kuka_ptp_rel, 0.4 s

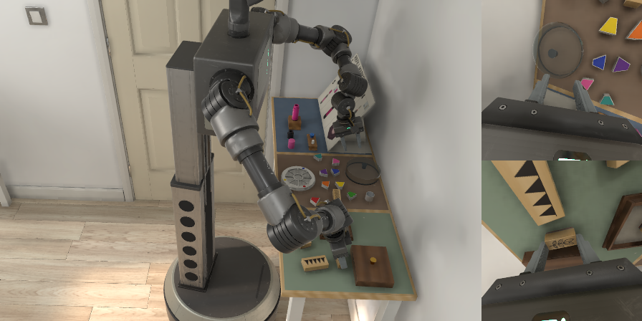R joints 52 44 -93 99 -42 -39 111, 474 -261 28, 32 10 -94, -27 96 1, 54. L joints 65 40 -96 111 -65 -43 -107, 481 247 113, 33 -1 -94, -93 -18 -33, 47. Torso joints 909. Base. Camera 315 -1300 1285, -14 75 -65, 98 21 3

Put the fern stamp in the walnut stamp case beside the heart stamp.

R: PTP_REL {A1 0.58, A2 0.29, A3 0.35, A4 1.05, A5 -1.38, A6 -0.08, A7 0.89}
R: GRIP(43.7)
